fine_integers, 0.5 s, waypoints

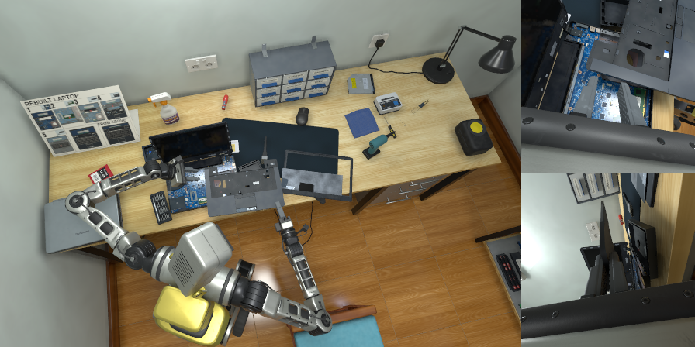R 444 -188 85, 79 62 0, 0 -1 -100, 6. L 443 197 117, 38 -60 -70, -84 -54 0, 30. Base. Camera 42 -241 1511, 34 11 -93, 33 -94 1
44406,-18831,8461,-14570,7045,-7136,602,44334,19726,11674,22846,-12468,9504,3000,0,0,0

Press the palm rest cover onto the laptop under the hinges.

40605,-4977,6485,-14641,6600,-6674,1,44319,19723,11704,22839,-12468,9511,3000,7,-2,-1
